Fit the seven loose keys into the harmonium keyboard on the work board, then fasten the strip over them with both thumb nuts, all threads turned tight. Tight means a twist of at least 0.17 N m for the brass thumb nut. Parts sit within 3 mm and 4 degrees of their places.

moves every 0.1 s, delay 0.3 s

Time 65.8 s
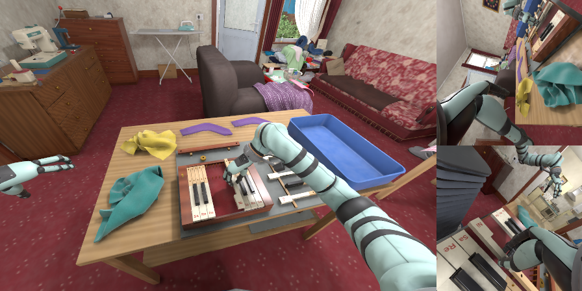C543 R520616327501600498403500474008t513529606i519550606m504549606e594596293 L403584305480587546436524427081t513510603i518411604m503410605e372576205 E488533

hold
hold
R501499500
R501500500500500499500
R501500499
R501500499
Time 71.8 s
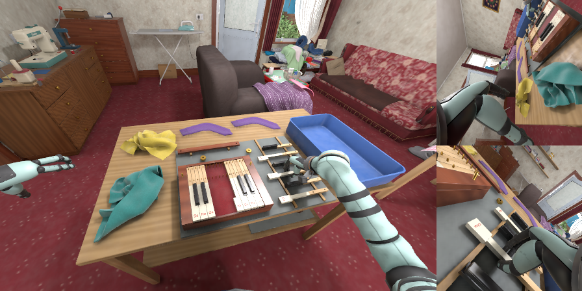C543 R580630349498600505476495597012t513527605i518551606m504552605e611608258 L403584305480587546436524427081t513510603i518411604m503410605e372576205 E488533

Rt500508499i499495498m501496500
Rt500509498m501495499
Rt500511497i499495498
Rt500512496m500496497
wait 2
R500499499
hold
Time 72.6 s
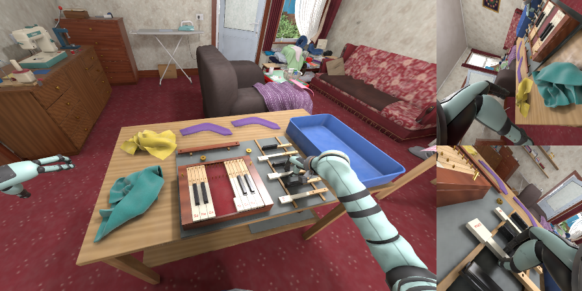C543 R580630349498600505476495597008t513529605i517549605m504549606e611608259 L403584305480587546436524427081t513510603i518411604m503410605e372576205 E488533

hold
hold
R500499500
hold
R500499499
hold
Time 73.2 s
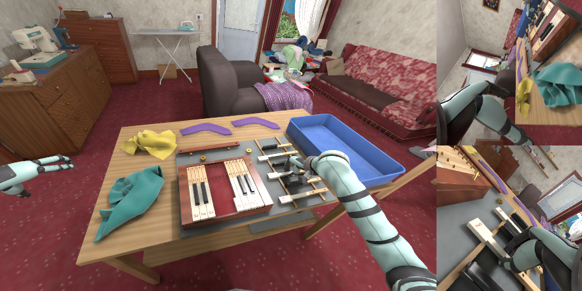C543 R579630349498600505476495597008t513530605i517550605m504550605e611608258 L403584305480587546436524427081t513510603i518411604m503410605e372576205 E488533

R500493499
R500481499
R499466499500499500500
R496454498500497500500
R486456494500490500500
R472467489500480500500e504485516
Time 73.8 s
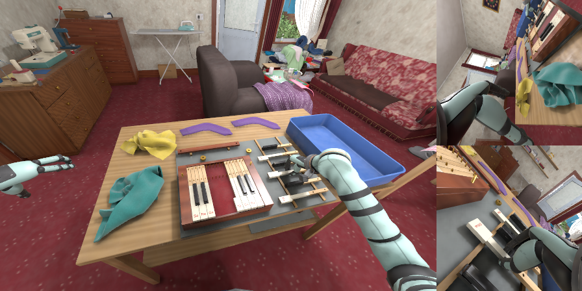C543 R579627349498600505476495597008t513530605i517550605m504550605e612606259 L403584305480587546436524427081t513510603i518411604m503410605e372576205 E488533

R463480486499473500500e498493515
R459491485499471500500e494497515
R459497485499471500500e491500515
R459499485499470501500
R458499485499470501500
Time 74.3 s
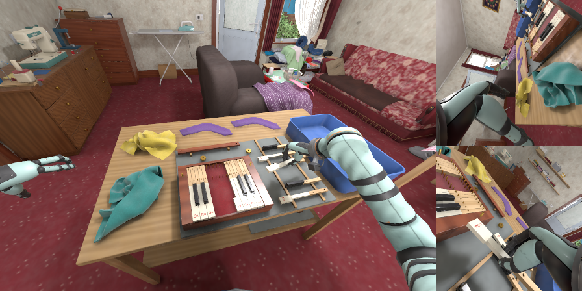C543 R568608345498600504451495587008t513530605i517550605m504550605e616598268 L403584305480587546436524427081t513510603i518411604m503410605e372576205 E488533

R458499485500470501500
R458499485499470501500e480502523
R458499485499471500500e476502525
R458499485499471500500e474500525
R459499485499470501500e472499525
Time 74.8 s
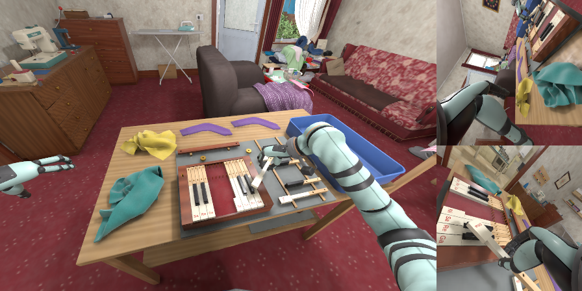C543 R545608337497600502412496548008t513530605i517550605m504550605e610597277 L403584305480587546436524427081t513510603i518411604m503410605e372576205 E488533

R460501485500471501500e470500523
R463505486500474500500e469502520
R472509489499480500500
R484512493499488501500
R493510496500495501500
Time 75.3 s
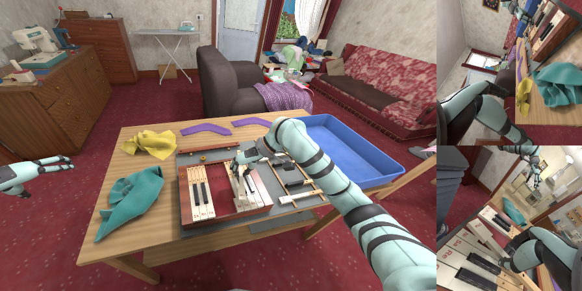C543 R523609329497600499400497495008t513530605i517550605m504550605e596597290 L403584305480587546436524427081t513510603i518411604m503410605e372576205 E488533

R498505498
R500501499
R501500499
hold
hold
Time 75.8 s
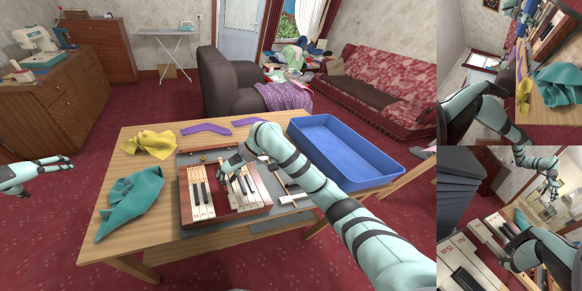C543 R514614326497600497404496474008t513530605i517550605m504550605e588599293 L403584305480587546436524427081t513510603i518411604m503410605e372576205 E488533

hold
hold
R501499499500499500500
R502498500
hold
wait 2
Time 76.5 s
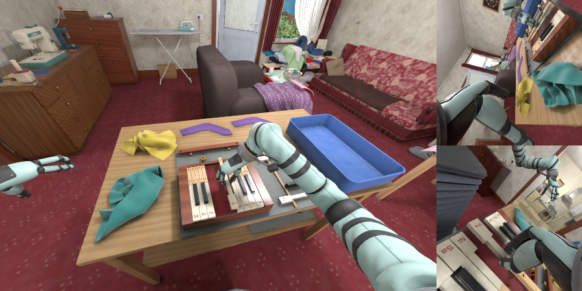C543 R514614326497600497404496473008t513530605i517550605m504550605e588599293 L403584305480587546436524427081t513510603i518411604m503410605e372576205 E488533

R500501499500500499500
R500503499499500498500
R500505499
R501506499
R501506499
R501505499
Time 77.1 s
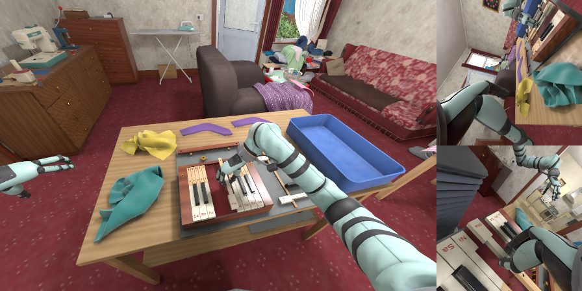C543 R514615326499600496404498473008t513530605i517550605m504550605e588599293 L403584305480587546436524427081t513510603i518411604m503410605e372576205 E488533

R501503499
hold
hold
hold
R500500499
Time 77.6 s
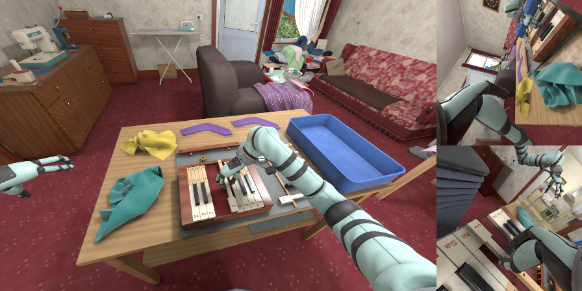C543 R514619326499600496404498473008t513530605i517550605m504550605e588601292 L403584305480587546436524427081t513510603i518411604m503410605e372576205 E488533

R499502499499500499500
R500503499
R501503499
R501502499
hold
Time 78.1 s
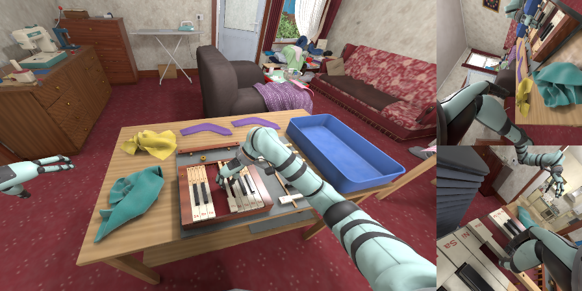C543 R514620326500600495404498473008t513530605i517550605m504550605e587601292 L403584305480587546436524427081t513510603i518411604m503410605e372576205 E488533

hold
R501499500
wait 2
Rt498493500i500507500m500507500
Rt498487499i499507500m500508499
Rt498488498i499507499m501508498
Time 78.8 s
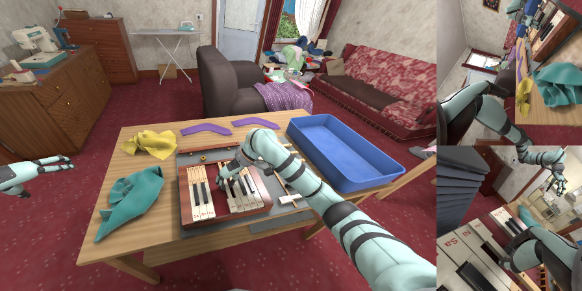C543 R514621326500600495404498473008t513530605i517550605m504550605e587601292 L403584305480587546436524427081t513510603i518411604m503410605e372576205 E488533

Rt499489499i500505500m500505500
Rt499488500i500501500m500501501
Rt500490502m500499501
Rt500491503m500498501
hold
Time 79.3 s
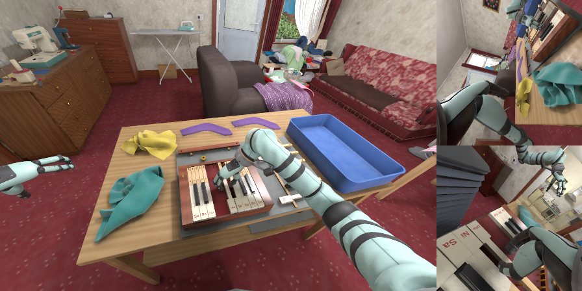C543 R514621326500600495404498473022t512523602i516558605m504559604e587601292 L403584305480587546436524427081t513510603i518411604m503410605e373576205 E488533

hold
hold
hold
R503487500t501500500i504498500m501498499
R505475501500502501500t502505499i503499500m501496498e503489508
R513469509503509502500t502517495i502494499m501491497e509489504
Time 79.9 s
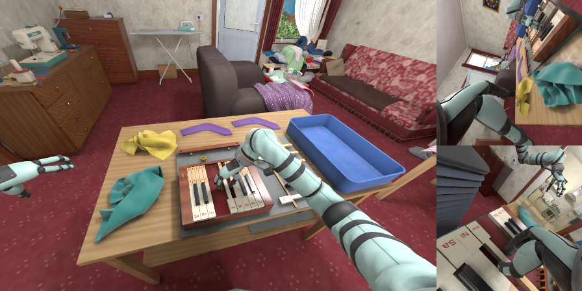C543 R514621326500600495404498473021t512523604i516557605m504557606e587601292 L403584305480587546436524427081t513510603i518411604m503410605e373576205 E488533

R523470520506516503500t503525491i499490497m500488495e517491499
R530480528507522504500t500498501i500501500m500501501e519498491
R535492533508526504500t499488504i501504502m500507503e517506484
R538497535508528503500i501505502e514509482
R538499535507529503500e510510484
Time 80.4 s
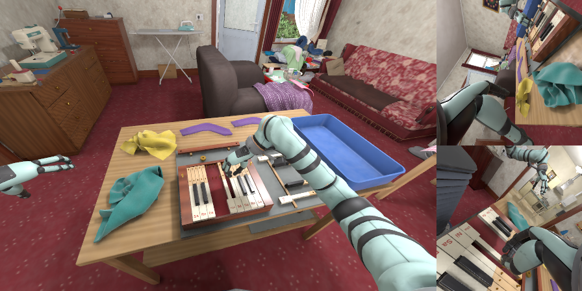C543 R520608333496600501401496490000t514539599i519550603m505547602e592597293 L403584305480587546436524427081t513510603i518411604m503410605e372576205 E488533

R538499536505529504500e506508487
R538499537503529503500e503505492
R539500537501530502500t500499500e501502498
R538500537499530502500e499499503
R538499538497529502500e497494508
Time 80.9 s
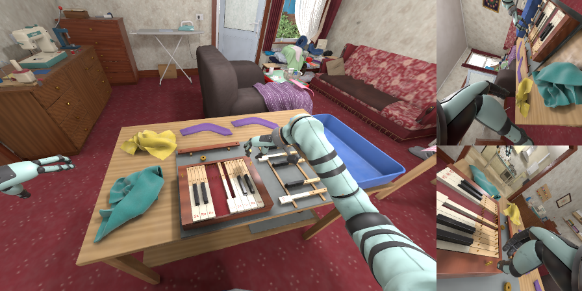C543 R541607353494599515410488542018t513524604i520555605m505555605e599600285 L403584305480587546436524427081t513510603i518411604m503410605e372576205 E488533

R538499538496529502500e495490513
R537501537495529501500e493488516
R536504536494528500500e490487518
R530515530495524500500
R522525522497518500500
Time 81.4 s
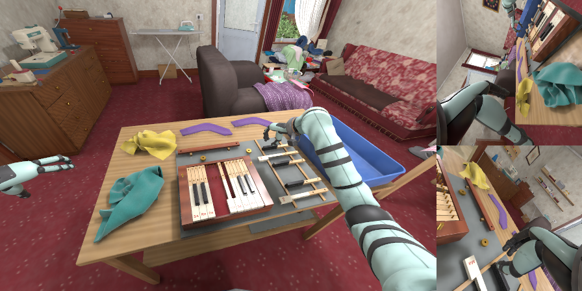C543 R562608374497599511446489584019t513524604i520555605m505555605e598598288 L403584305480587546436524427081t513510603i518411604m503410605e372576205 E488533

R512525512499511499500
R505519504
R501510500
R500503499
hold
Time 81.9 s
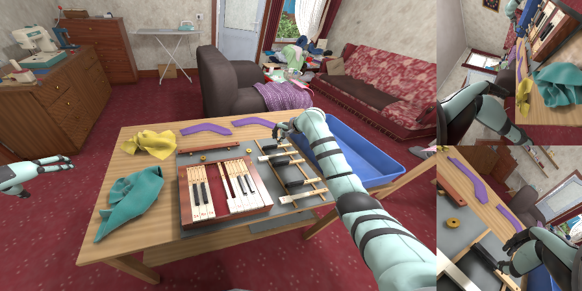C543 R574618386499600504477496597019t513524604i520555605m505555606e594594293 L403584305480587546436524427081t513510603i518411604m503410605e372576205 E488533

hold
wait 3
R499499498
hold
hold
hold
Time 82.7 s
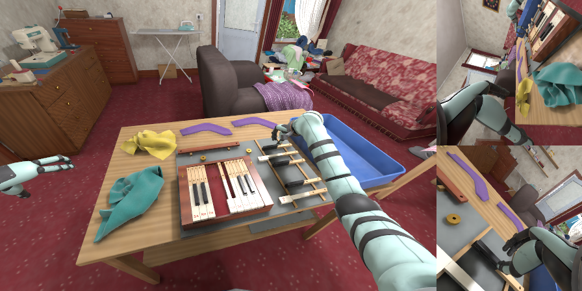C543 R574620387499600505477495597019t513524604i520555605m505555606e593596293 L403584305480587546436524427081t513510603i518411604m503410605e372576205 E488533

R500508500501500501500
R500516501
R501516501
R501511500
R500505499
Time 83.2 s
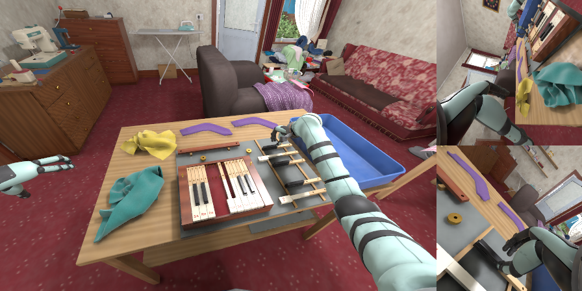C543 R573623387499600505477495597019t513524604i520555605m505555606e593596292 L403584305480587546436524427081t513510603i518411604m503410605e372576205 E488533

hold
hold
hold
R501499499t501507500i498493500m498493500
hold
hold
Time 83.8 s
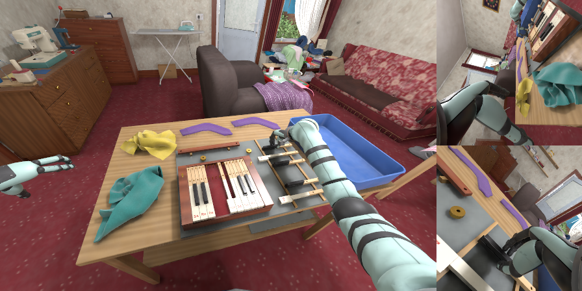C543 R573627387499600505477494597019t513524604i520555605m505555606e592598292 L403584305480587546436524427081t513510603i518411604m503410605e372576205 E488533

R500498499t500503500
Rt500504500i500497500m500497499
Rt500507499i500495499m500495498
Rt500508498i500494498m501494497
Rt500510497i499494498m501494497
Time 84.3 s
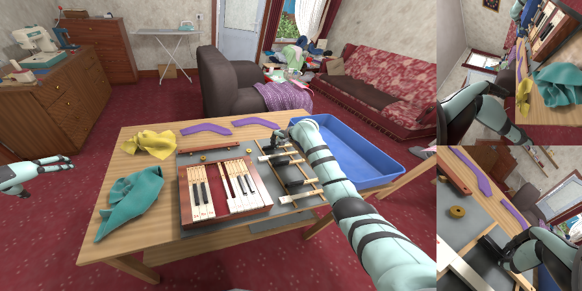C543 R574627387499600505477494597008t513528605i518549606m503549606e592598292 L403584305480587546436524427081t513510603i518411604m503410605e372576205 E488533

Rt500512496i499494498m501494497
Rt500513495
hold
hold
R500487499
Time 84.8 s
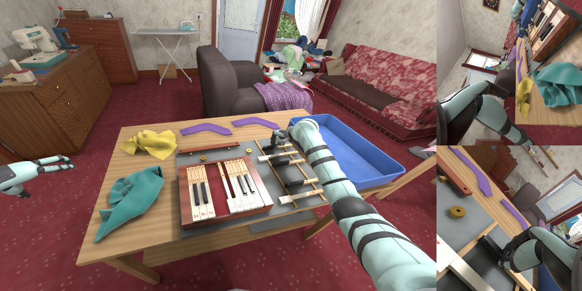C543 R573627387499600505477494597006t513529605i518548606m504548605e592598292 L403584305480587546436524427081t513510603i518411604m503410605e372576205 E488533

R500474498
R497462495500497500500
R492455490500493500500
R481465480499485500500
R471479470499476500500
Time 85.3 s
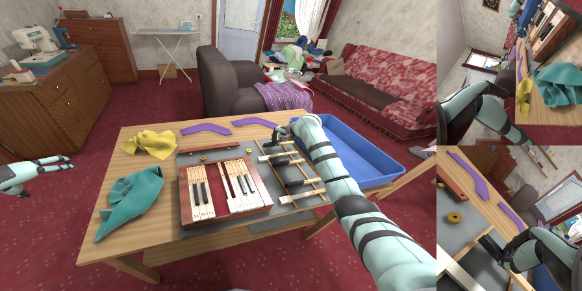C543 R573620387499600506476494597006t513530605i517548606m504548605e593597292 L403584305480587546436524427081t513510603i518411604m503410605e372576205 E488533

R466490465499472499500
R465496464498471499500
R464499464498471500500e497506497
R464499464498471500500e495505499
R464499464497471500500e495503501
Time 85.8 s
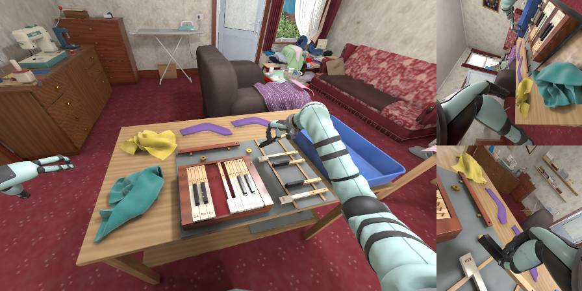C543 R559607373499600505442495581006t513530605i517548606m504548605e597595291 L403584305480587546436524427081t513510603i518411604m503410605e372576205 E488533

R464499463497471500500e494501503
R464499463498471499500e492501505
R464499464498471499500
R464499464498471500500
R465499464498472500500
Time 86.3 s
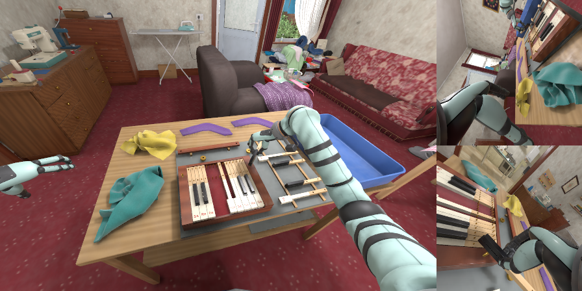C543 R540607354499600501408499540006t513530605i517548606m504548605e596597291 L403584305480587546436524427081t513510603i518411604m503410605e372576205 E488533

R467501466498474500500
R471503470498476500500e481502508
R479505478498482500500
R487506486499489500500
R494505493
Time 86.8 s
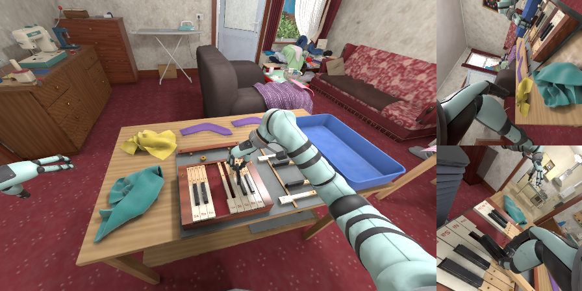C543 R521608335501600499401501490006t513530605i517548606m504548605e590596294 L403584305480587546436524427081t513510603i518411604m503410605e372576205 E488533

R499502497
R501501499
hold
hold
hold
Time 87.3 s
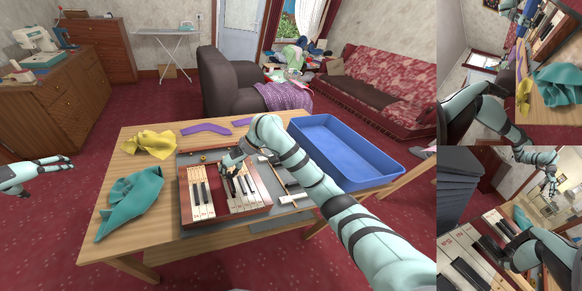C543 R516611330502600498403501476006t513530605i517548606m504548605e585598295 L403584305480587546436524427081t513510603i518411604m503410605e372576205 E488533

R501500499499498501500
R502501499498497502500
R502502499498497502500
R502502499498497502500
hold
hold
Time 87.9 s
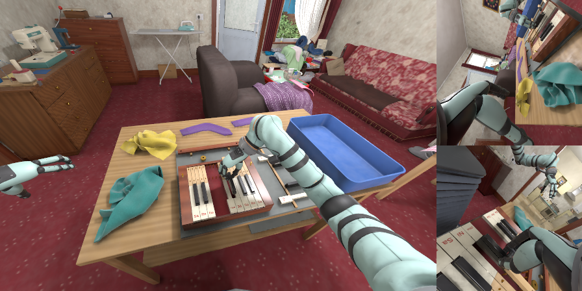C543 R516612330500600496404499474006t513530605i517548606m504548605e585598295 L403584305480587546436524427081t513510603i518411604m503410605e372576205 E488533

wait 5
R501499500
hold
hold
R501498499
hold
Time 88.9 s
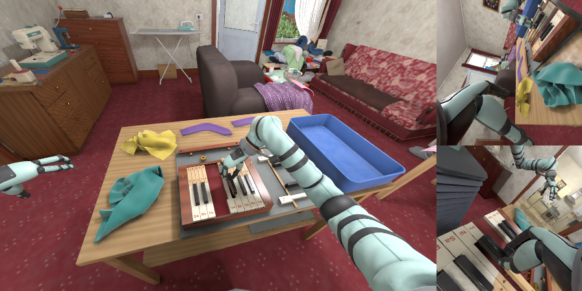C543 R516613330498600494404497471006t513530605i517548606m504548605e585599295 L403584305480587546436524427081t513510603i518411604m503410605e372576205 E488533

R501499499
R501502499
R501504499501500501500
R501505499
R500505499
R500503499
R501501499
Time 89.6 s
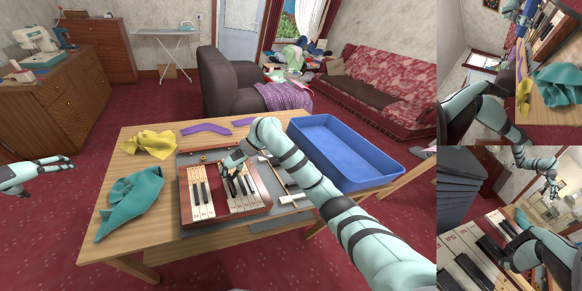C543 R516614330498600495404497471006t513530605i517548606m504548605e585600294 L403584305480587546436524427081t513510603i518411604m503410605e372576205 E488533

hold
hold
hold
R500501499
R500503499
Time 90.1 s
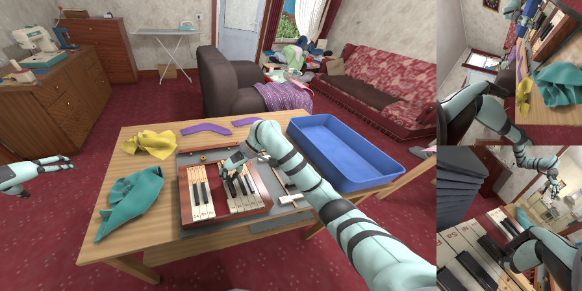C543 R516616330498600495404496471006t513530605i517548606m504548605e585601293 L403584305480587546436524427081t513510603i518411604m503410605e372576205 E488533

R501504499499500501500
R501504499
R501502499
hold
hold
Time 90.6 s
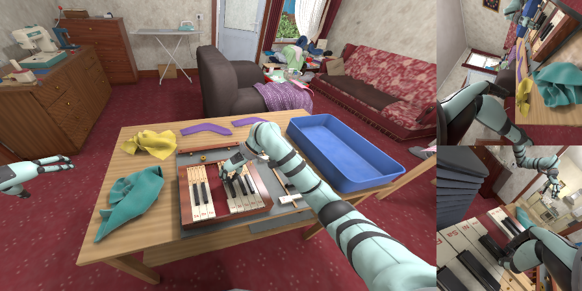C543 R516618330497600494404495471006t513530605i517548606m504548605e585602293 L403584305480587546436524427081t513510603i518411604m503410605e372576205 E488533

Rt498494500i500506500m500507500
Rt497487499i500507500m501508499
Ri499507500m501508499
Rt498490499i500506500m500506500
Rt499499500i500502500m499502501
Rt500504501i501500500m499500501
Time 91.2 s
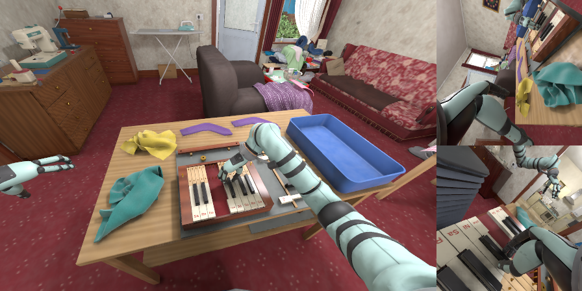C543 R516618330497600494404495471018t511523604i517553606m505554604e584602292 L403584305480587546436524427081t513510603i518411604m503410605e372576205 E488533

Rm499498501
hold
Rt500502500
hold
hold
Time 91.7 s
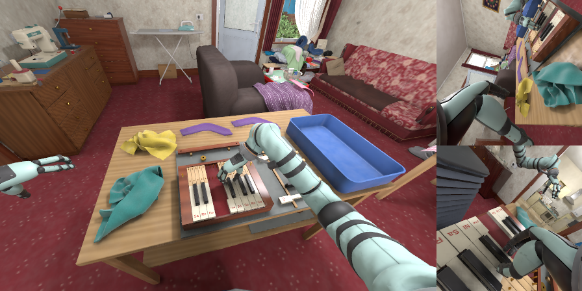C543 R516618330497600494404495471023t511521605i518556606m504556605e584602292 L403584305480587546436524427081t513510603i518411604m503410605e372576205 E488533

R501487499t502501500i502500500m502500500e499495504
R503475501500502500500e502489508
R514473509501511500500
R526477518501520500500
R533486523500526500500
R536494525501528500500e518501489
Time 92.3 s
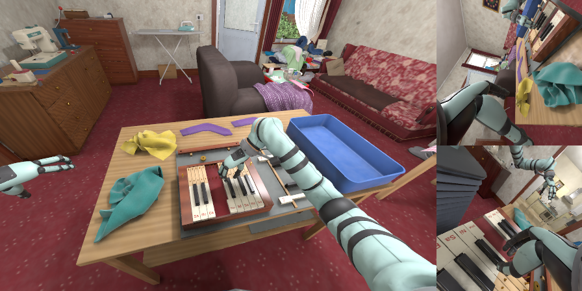C543 R517612331497600495403496475020t512523605i520556606m505556606e585600294 L403584305480587546436524427081t513510603i518411604m503410605e372576205 E488533

R536498526501529500500e514504488
R535499526501529499500e513503489
R535499525502529499500e511502490
R535499525502529499500e510502491
R536498526501529499500e508500494
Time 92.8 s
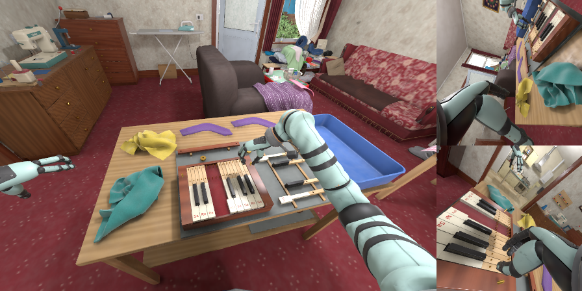C543 R535607345495600497403496525020t512523605i520556606m505556606e595598290 L403584305480587546436524427081t513510603i518411604m503410605e372576205 E488533

R536499526501529499500e505500495
R535499525502529499500e504500496
R535500525502529499500e502500498
R535504526502529499500
R534510525502528499500
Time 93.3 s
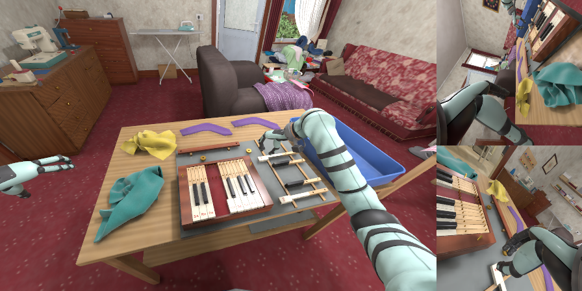C543 R555607359496600501431496572020t512523605i520556606m505556606e601598286 L403584305480587546436524427081t513510603i518411604m503410605e372576205 E488533

R526521519501522499500
R518531513501515499500
R509529506501508499500
R503520501501503499500
R500510499
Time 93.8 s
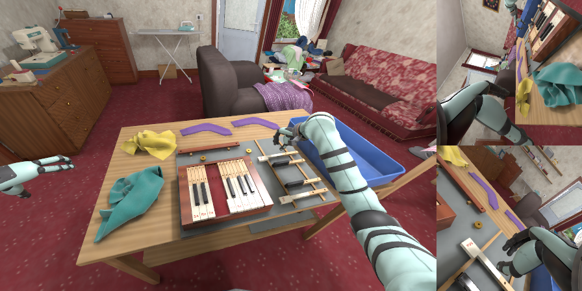C543 R571615372498600504472496596020t512523605i520556606m505556606e601599285 L403584305480587546436524427081t513510603i518411604m503410605e372576205 E488533

R500503499
hold
R500500499
hold
hold
